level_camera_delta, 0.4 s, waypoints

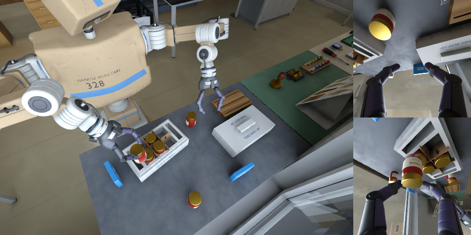R -130 555 252, 58 81 -6, 9 1 100, 39, tips 0 -29 146, 0 27 146. L 163 592 461, 15 82 -55, 96 0 26, 55, tips 0 36 146, 0 -35 146. Base. Camera 741, 2 82 57, 100 -2 0

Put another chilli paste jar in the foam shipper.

R488506561501497501485t500514496i500480494 L500500500500500500501t500500500i500500500 B500500500
